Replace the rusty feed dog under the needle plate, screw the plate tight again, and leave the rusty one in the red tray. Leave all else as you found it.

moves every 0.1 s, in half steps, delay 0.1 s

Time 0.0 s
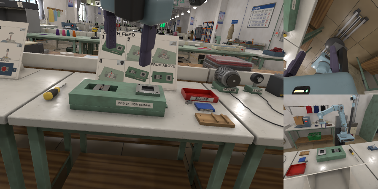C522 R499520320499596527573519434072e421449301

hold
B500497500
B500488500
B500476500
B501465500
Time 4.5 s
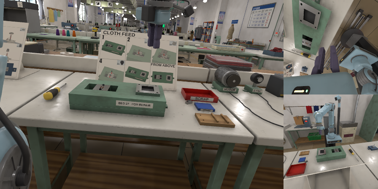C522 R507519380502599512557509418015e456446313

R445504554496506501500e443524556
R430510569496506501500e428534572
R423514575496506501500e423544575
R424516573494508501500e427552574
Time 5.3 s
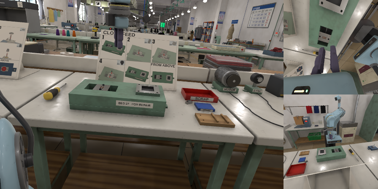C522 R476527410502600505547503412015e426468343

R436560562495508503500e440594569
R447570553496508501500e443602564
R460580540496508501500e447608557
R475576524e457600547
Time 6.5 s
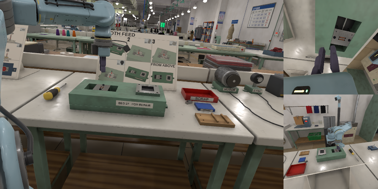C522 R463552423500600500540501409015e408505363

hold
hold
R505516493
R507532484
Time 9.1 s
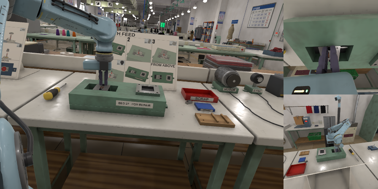C522 R465565420501600500593499537007e415492359

R500500502498382500500e541456491
R500500502498382500500
R500498502498380498500
R500498502500384498500
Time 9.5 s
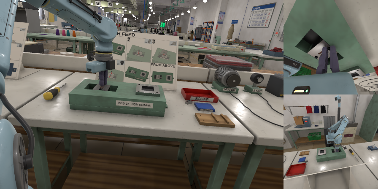C522 R464565421500600500528500596007e424483357

R498498502500384500500
R498498500500380500500
R500498500500380498500e539474491
R500498500500382498500
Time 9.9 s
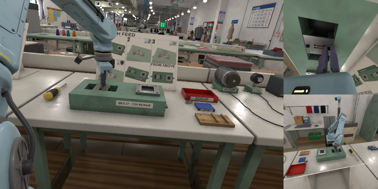C522 R463565420500600499444501583007e434476355

R500498500500382500500
R500498500502384500500
R500498500502380500500
R500498500500382500500
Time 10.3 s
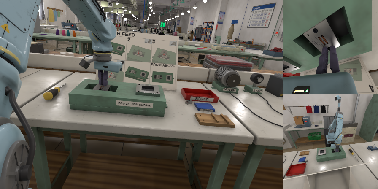C522 R463565419500600499400500509007e443472353

R500498500500384500500e537488493
R502498500502382500500
R502498500502382502500
R502498502500384502500
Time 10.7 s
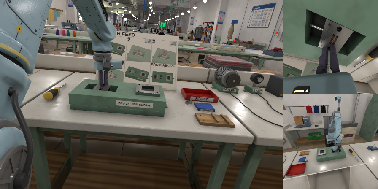C522 R464565419501600499430500428007e452469351

R502498502500382500500
R502498502500380500500
R502498502500382502500e536498496
R503496503500384502500
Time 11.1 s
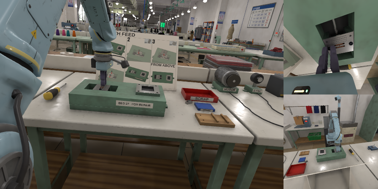C522 R464565419501600499513499401007e461469351

R503496503500388500500
R503496503500394500500
R500496502500432502500
R500496502500474502500
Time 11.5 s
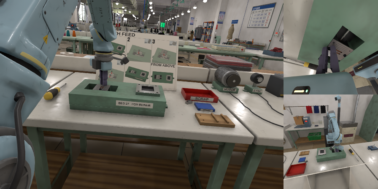C522 R465565419501600499575499434007e468469350

hold
hold
R501498496500550500510
R500498492502596500507
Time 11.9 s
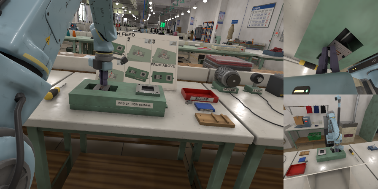C522 R465565419500600499566499425009e467469350

R496498493502610500500
R495500495500612502500
R493502497500614502500
R494500499500616500500e451502503
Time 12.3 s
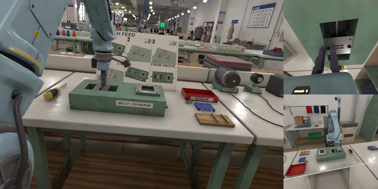C522 R464564418500600500487500401014e460468350

R493500504500616500500
R493500506500616500500
R495500505500618500500
R495500505500618500500
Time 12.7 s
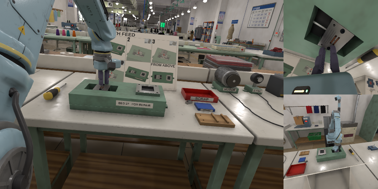C522 R463564419500600500414500449014e450469351

R497502507500616500500
R500502508500616500500e453518511
R502500508500618500500e451520511
R501500506500616500500e456522512
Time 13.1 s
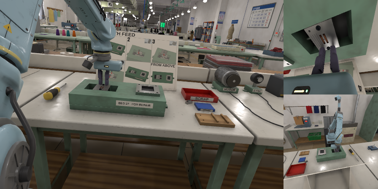C522 R463564420500600500407500536014e440473353

R505502505500616500500
R505502505500616500500
R507500505500618500500
R507500503500618500500
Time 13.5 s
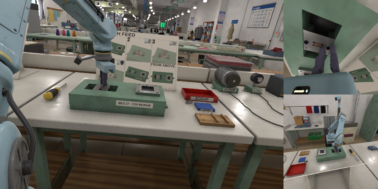C522 R464564421501600500469501595014e431478355

R508502500500618500500e456536512
R508502498500616500500e456538512
R505500497500618500500e458538512
R507500494502616500500
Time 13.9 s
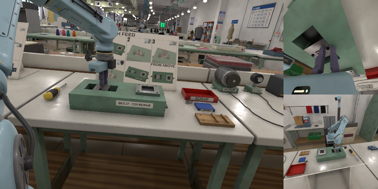C522 R465564421500600499555501583014e421486358

R505502495502616500500
R503502495500618500500
R503500493500618500500e462552513
R500500492502618500500
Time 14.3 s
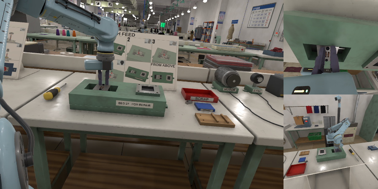C522 R466564420500600499600500508014e413496361

R498502492502616500500
R498502492500618500500
R497502497500618500500
R494500499500612500500
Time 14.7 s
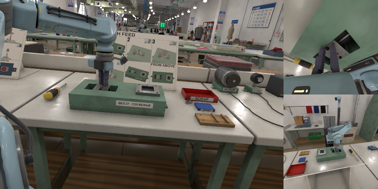C522 R465564419500600500569500427014e407508363

R496500499500576500500
hold
R500500500500506500500
hold
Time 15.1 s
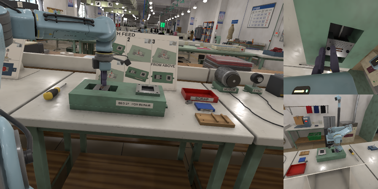C522 R465564419500600500540500408014e405513364

hold
R500500500500490498485
R500500502500476500500e502496500
R500500502500440500500
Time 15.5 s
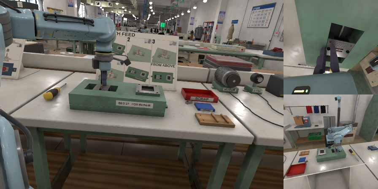C522 R464564419500600500545499410009e405513364

R504500501500402500500
R504500501500386500500
R504500501498382500500
R503500503498382500500
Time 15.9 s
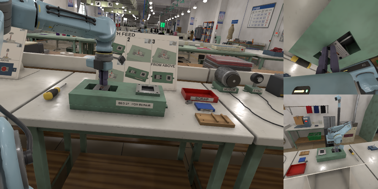C522 R465564420500600500596500473007e409501361

R503500503498384500500
R503500503498382500500e537452490
R501500504498380500500
R500500502500384500500
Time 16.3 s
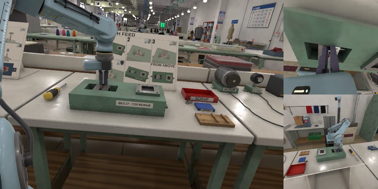C522 R465564420500600500582500557007e417490359

R500500502500382500500
R500500502500384498500
R498500500500384498500
R498500500500384498500e539470491
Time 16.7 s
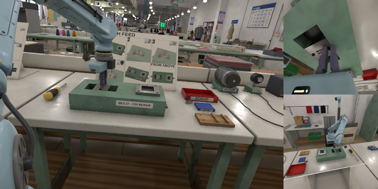C522 R464564421500600500507500600007e427481356

R498500500498384500500
R500498500498384500500
R500498498500384500500
R500498498502384500500
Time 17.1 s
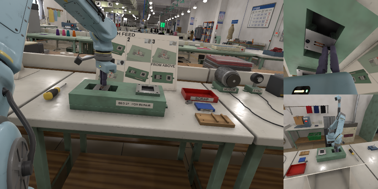C522 R463564420500600499427501568007e437475354

R500498498502384500500
R500498498502384500500e537484492
R502498498500384500500
R502498498500384500500
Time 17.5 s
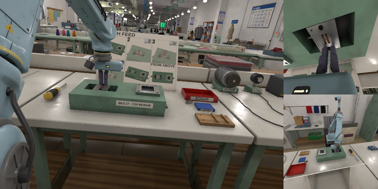C522 R463564419500600499401500487007e446471352

R503498497502384500500
R503498497502382500500
R503498497500382500500
R503498497500382500500
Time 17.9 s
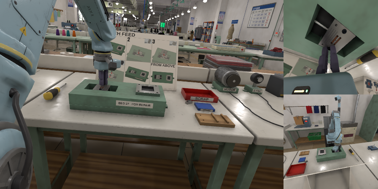C522 R464564419500600499449500414007e455469351

R504498499500386500500e534496496
R506498499500386500500
R506498499500384500500
R504498501500384500500
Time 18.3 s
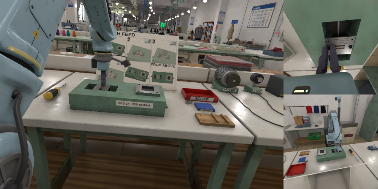C522 R464564419500600500533500406007e463469350

R504498501498392500500
R504498501498434500500
R502498500500476500500
hold
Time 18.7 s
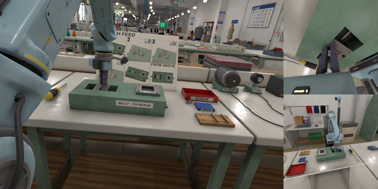C522 R465564419500600499576500435007e469469350

hold
R501498496500548500510
R500498492500596500507
R500498492500616500500
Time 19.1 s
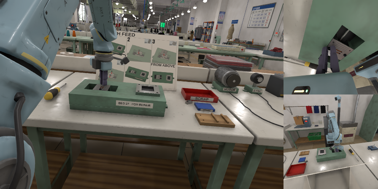C522 R465564418500600500550500414014e466468350

R493500497500616500500e453496501
R492502500500614500500
R492500500500616500500
R494500501500618500500
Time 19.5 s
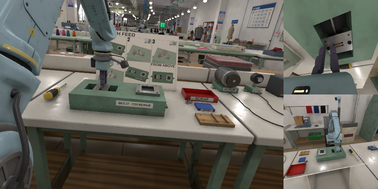C522 R464564418500600499465500406014e457468350

R493500506500618500500
R493500506500618500500
R497500505500616500500e450512507
R497502507500616500500
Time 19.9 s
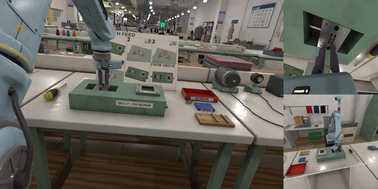C522 R463564419500600499405500469014e447470351

R498502509500618500500
R502500508500616500500
R504500507500618500500
R506500507500620500500
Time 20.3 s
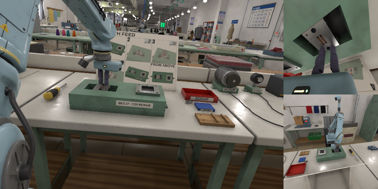C522 R463564420500600500411500545014e440473353

R505502505500616500500
R507500503500618500500e453530511
R506500501500616500500
R506500501500618500500
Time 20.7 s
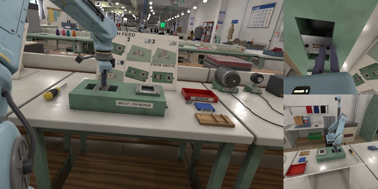C522 R464564421500600500491500600014e428480356

R508502498500618500500
R507502496500618500500
R507500496500616500500e458542512
R505500495500616500500
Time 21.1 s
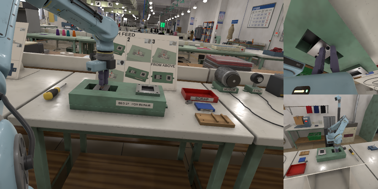C522 R466564421500600499572500569014e420488359

R503502493500618500500
R503502493502620500500
R501502494502618498500
R498500492500618500500
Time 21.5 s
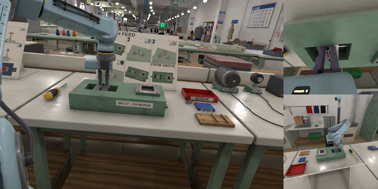C522 R466564420501600500599499486014e411499361

R496500493500616500500e468560513
R497502495500618500500
R494502499500612500500
R496500499500578498500
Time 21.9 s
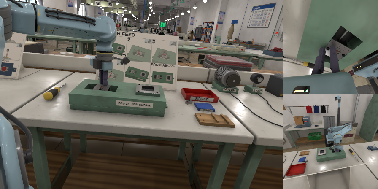C522 R465564419500600499552500415014e405511364

R498500500500530498500
hold
hold
R500502500500492500485
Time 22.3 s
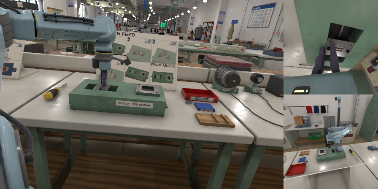C522 R465564419500600499540499408014e405514364

R500500502500478500500
R502500502500440500500
R504500501500402500500
R504500501500386502500
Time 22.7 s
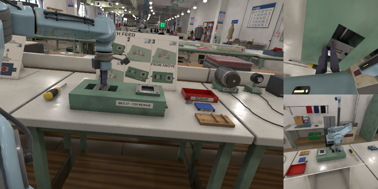C522 R465564419501600500575499434008e407507363

R504500501498382500500
R503500503498382500500e530448489
R503500503498384500500
R503500503498382500500
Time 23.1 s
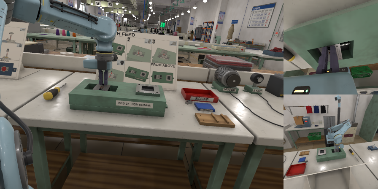C522 R465564420500600500599500516007e413495360

R500500502500382500500
R500500502500382500500
R500498502498384498500
R500498502498384498500
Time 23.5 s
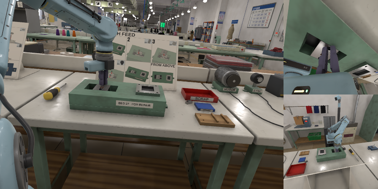C522 R464564421500600500549500587007e422484357

R500498500500384500500e539468489
R498498500500384500500
R498498500500384498500
R500498500500384498500
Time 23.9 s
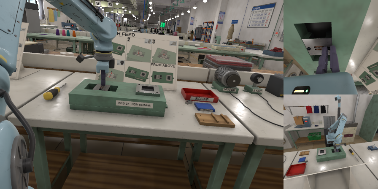C522 R464564421500600500464500593007e431478355

R500498498500382500500
R500498498500384500500
R500498498500384500500
R502498498500382500500
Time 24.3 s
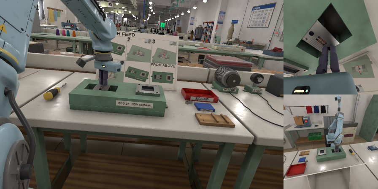C522 R463564420500600499409500541007e439473353

R502498498502382500500e537484492
R502498498502382500500
R503498497500382498500
R503498497500382500500
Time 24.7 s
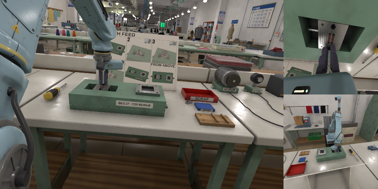C522 R463564419500600499417500444007e450470351

R503498497500386500500
R504498499500384500500
R504498499500384500500
R504498499500386500500
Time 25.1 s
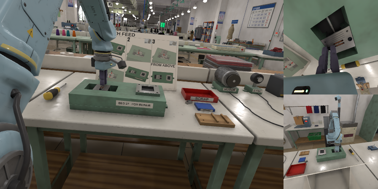C522 R464564419501600499490499401007e460469350

R504498499500384500500e536500496
R504498501500386500500
R504498501500392500500
R504498501498432500500
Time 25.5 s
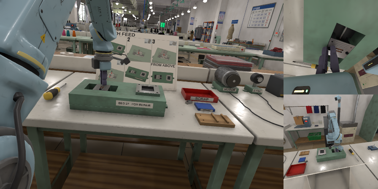C522 R465564419501600500569499427007e468469350

R502498500
R502498500500498500500
hold
R502498498500506500510
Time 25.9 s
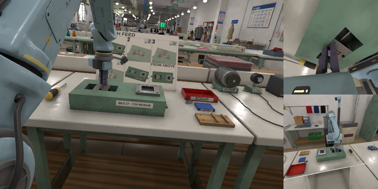C522 R465564419500600500577499436007e469469350

R501498496500544500507
R498500492500588500500
R497502495500610500500
R495500497500614500500e455496500
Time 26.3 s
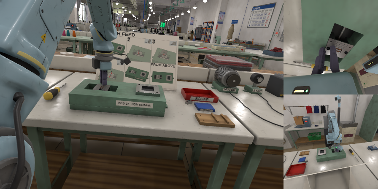C522 R465564418500600499532499405014e464468350

R494500499502612500500
R490500500502614500500
R494500501500614500500
R495500503500616500500
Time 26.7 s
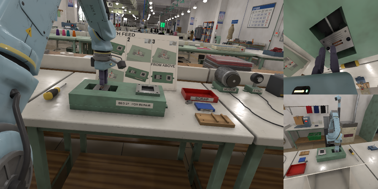C522 R463564418500600500448500414014e455468350

R495500505500616500500
R495500507500616500500e453512509
R498502509500618500500
R497502507500618500500
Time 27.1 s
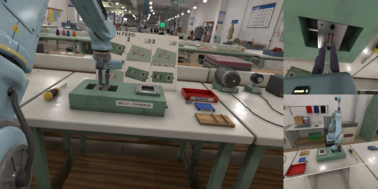C522 R463564419500600499403500475014e448470351

R501500506502618500500
R502500508500618500500
R504500507500618500500
R505502505500618500500e454526513
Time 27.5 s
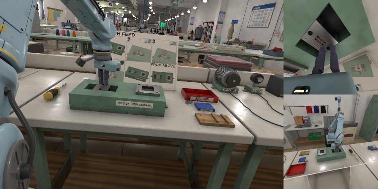C522 R463564421500600499428501569014e437475354

R507500503500616500500
R507500503500616500500
R508500500500618500500
R506502499502618500500e456536512
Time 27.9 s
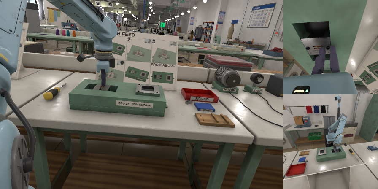C522 R464564421500600499510501600014e427481356

R508502498502616500500
R507500496500616500500
R505500495500618500500
R503502493500618500500e458548512
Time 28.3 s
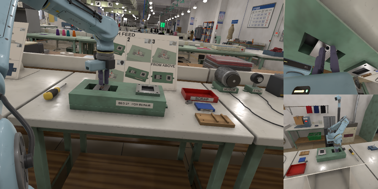C522 R466564421500600499584500555014e418489359

R503502493502618500500
R503502493502616500500
R500500492500616500500
R496500493500618500500
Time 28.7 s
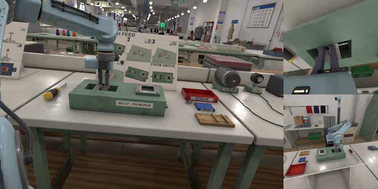C522 R466564419500600499595500469014e410501362

R495502495500618500500e470564511
R493502497502616500500
R496502499500588498500
R498500500500540500500
